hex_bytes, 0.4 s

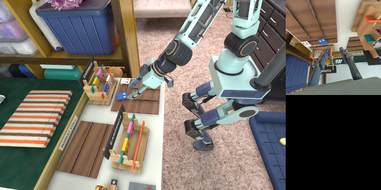R -84 487 430, -64 75 12, -4 12 -99, 52. Base. Camera 642, -5 77 63, 100 7 0

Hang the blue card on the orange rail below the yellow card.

777620AE571DB7F70B9F4800800800
